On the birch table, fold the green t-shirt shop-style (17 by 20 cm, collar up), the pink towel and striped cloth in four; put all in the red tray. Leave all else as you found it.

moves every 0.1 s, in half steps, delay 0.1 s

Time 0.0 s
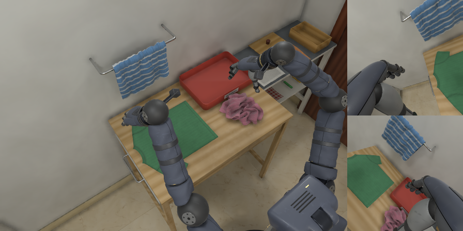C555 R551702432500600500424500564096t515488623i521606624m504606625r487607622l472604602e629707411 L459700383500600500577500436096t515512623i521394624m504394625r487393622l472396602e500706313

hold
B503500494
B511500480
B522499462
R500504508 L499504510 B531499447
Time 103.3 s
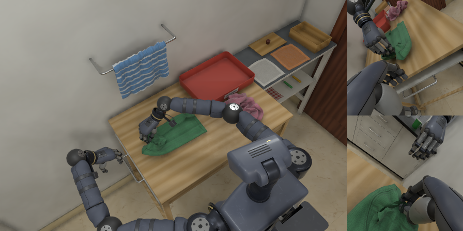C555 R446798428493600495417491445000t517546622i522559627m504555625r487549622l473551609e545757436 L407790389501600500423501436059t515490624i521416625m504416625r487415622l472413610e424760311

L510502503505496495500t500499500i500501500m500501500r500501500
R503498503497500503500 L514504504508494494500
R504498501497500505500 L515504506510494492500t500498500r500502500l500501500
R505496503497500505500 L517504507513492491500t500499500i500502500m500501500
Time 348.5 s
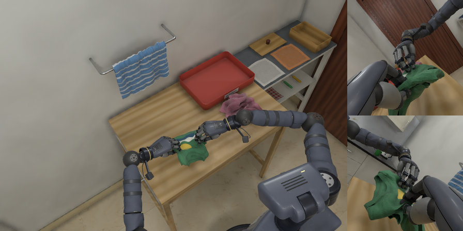C555 R510780412444582486421442480000t509549620i519557625m502562627r487555622l472555609e633769428 L481780402549582529430557458000t516455622i520440626m504442625r487448622l472447609e447776305

B501500482
R502500501 L500500500 B502500469
R506500502 L503500503 B503500457
B503500448
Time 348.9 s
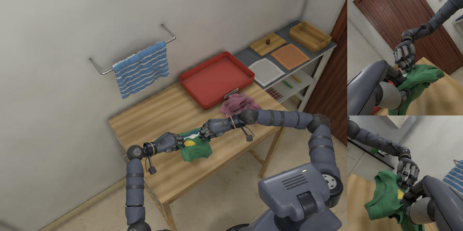C555 R519780418443582490419442486000t509549620i519558625m502562627r487555622l472555609e643769424 L489780410551582526427557463000t516455622i520440626m504442625r487448622l472447609e448776317

B503500440
B504500433
R502498501500502500500 B505500427
Ri501477489 L502500501 B505500422
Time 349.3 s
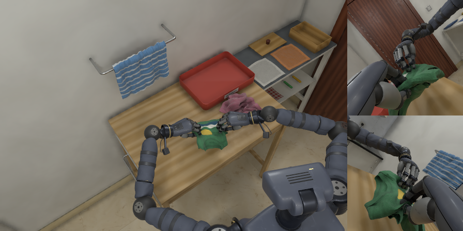C555 R542780430442582502418442502000t509549620i518558625m502562627r487555622l472555609e665769411 L511780427555582515421557478000t516455622i520440626m504442625r487448622l472447609e452776344

B505500420
L502498499 B506500419
B506500421
B505500424
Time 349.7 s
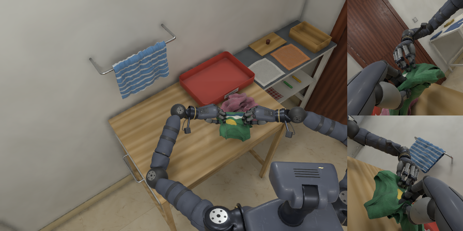C555 R576780438445582517422442524000t511549620i522557625m503563627r487555622l472555609e688769390 L546780444557582500418557500000t516455622i520440626m504442625r487448622l472447609e465776375

B504500429
B504500435
B504500443
B503500452
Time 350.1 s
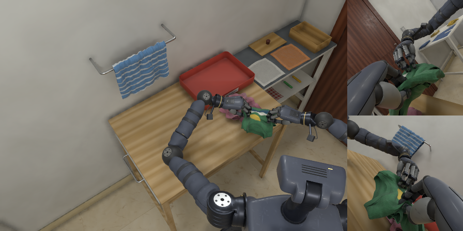C555 R601780438449582527428442538000t511549620i522557625m503563627r487555622l472555609e702769369 L572780449556582489419557515000t516455622i520440626m504442625r487448622l472447609e481776398

L496500501 B503500462
R498500499m502483492 B502500473
R496500499 B501500485
R496500501 L496500499 B503500496
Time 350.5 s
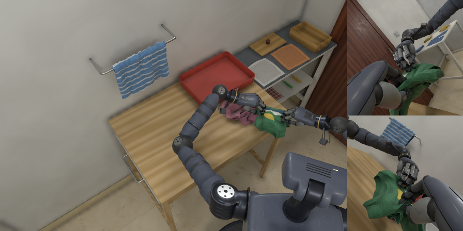C555 R610780437451582530431442543000t511549620i522557625m503563627r487555623l472555609e707769359 L582780450555582485421557520000t517455622i520440626m504442625r487448622l472447609e489776407

B512500501
B525500501
B538500500
B549500499
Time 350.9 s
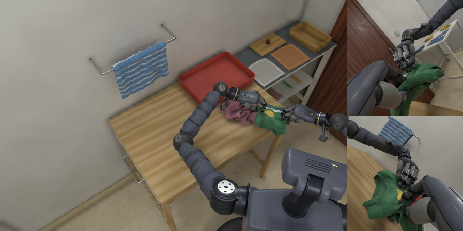C555 R610780445451582530430442542000t511549620i522557625m503563627r487555623l472555609e708769369 L582780459556582486421557520000t517455622i520440626m504442625r487448622l472447609e490776415

B558500499
B562500499
B562500499
B559500499
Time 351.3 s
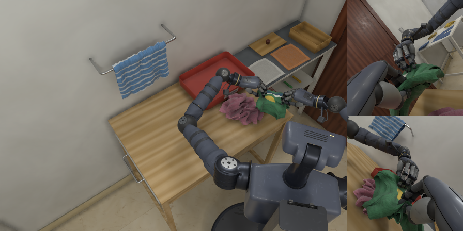C555 R616780471451582530430442543000t511549620i522557625m503563627r487555623l472555609e713769394 L588780484555582486421557520000t517455622i520440626m504442625r487448622l472447609e495776441

B553500500
B544500500
B532500500
B518500500
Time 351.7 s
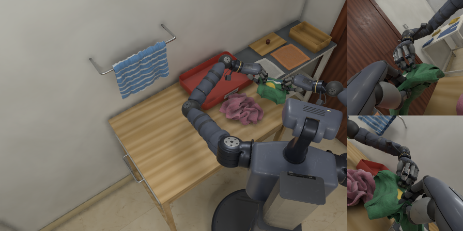C555 R620781491451582530430443543000t511549620i522557625m503563627r487555623l472555609e717769412 L592780504555582485421557520000t517455622i520440626m504442625r487448622l472447609e499776460

B506500504
B501500516
B501500530
R496500501 L495500503 B502500535
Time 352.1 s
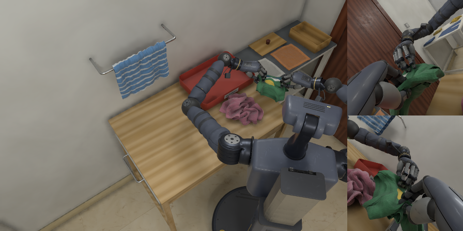C555 R615780492450582528429442540000t511549620i522557625m503563627r487555623l472555609e715769419 L587780504556582488420557517000t517455622i520440626m504442625r487448622l472447609e496776458

B502500525
hold
R507498498 L505498497 B500500501
B500500501
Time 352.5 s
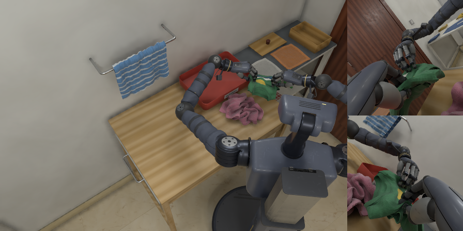C555 R609780494449582526427442537000t511549620i522557625m503563627r487555623l472555609e713769426 L580780505557582490419557513000t516455622i520440626m504442625r487448622l472447609e492776454

B500500504
B500500507
B500500510
L501498498 B501500511
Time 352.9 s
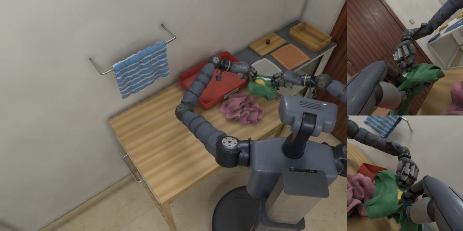C555 R606780495448582525426442535000t511549620i522557625m503563627r487555623l472555609e712769428 L577780505557582492419557511000t516455622i520440626m504442625r487448622l472447609e490776452

B501500512
R500500500 B501500512
B501500514
B501500515
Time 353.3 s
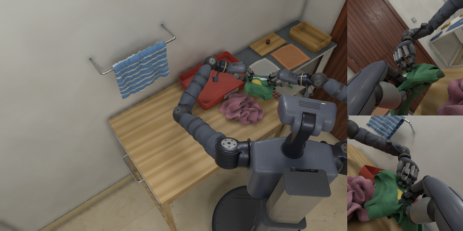C555 R601780495447582523425442532000t511549620i522557625m503563627r487555623l472555609e709769432 L571780505557582494418557508000t516455622i520440626m504442625r487448622l472447609e487776449

B501500516
B501500516
B501500517
B501500518
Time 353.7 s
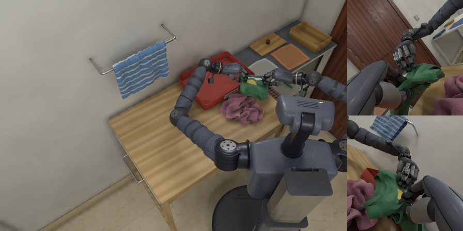C555 R596780496446582520424442529000t511549620i522557625m503563627r487555623l472555609e706769438 L565780504557582496418557505000t516455622i520440626m504442625r487448622l472447609e483776444

B501500518
B501500518
B501500518
B501500518
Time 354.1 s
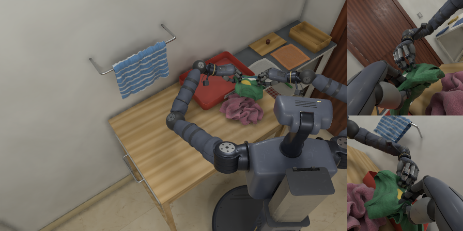C555 R588780497445582518422442525000t511549620i522557625m503563627r487555623l472555609e702769445 L558780503557582499418557500000t516455622i520440626m504442625r487448622l472447609e479776438

B501500517
B501500516
B501500516
B501500515
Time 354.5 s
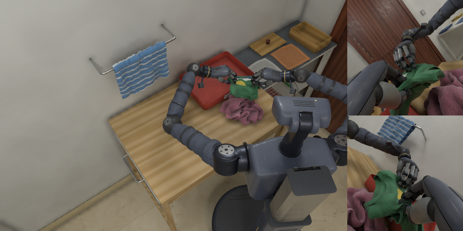C555 R582780497444582515421442521000t511549620i522557625m503563627r487555623l472555609e698769451 L551780501557582502418557496000t516455622i520440626m504442625r487448622l472447609e475776433

B501500514
B501500513
R500500500500498500500 B501500512
B500500510
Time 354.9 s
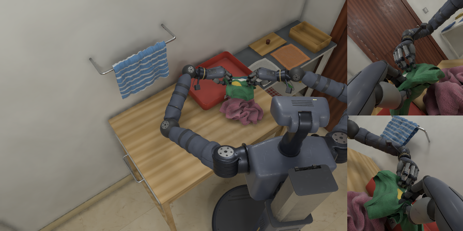C555 R576780497444582512420442517000t511549620i522557625m503563627r487555622l472555609e694769455 L545780500557582505418557493000t516455622i520440626m504442625r487448622l472447609e473776429

B500500508
B500500507
B501500505
B500500503
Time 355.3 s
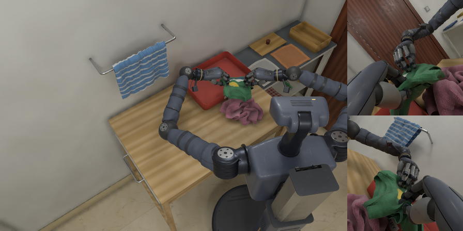C555 R574780497443582511420442516000t511549620i522557625m503563627r487555622l472555609e692769458 L543780499557582506419557492000t516455622i520440626m504442625r487448622l472447609e471776427

hold
hold
B500500501
hold
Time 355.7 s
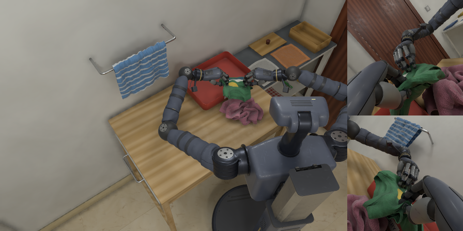C555 R573780496443582511420442515000t511549620i522557625m503563627r487555622l472555609e692769458 L542780499557582506419557491000t516455622i520440626m504442625r487448622l472447609e471776426

B501500502
B501500503
B500500503
B500500504
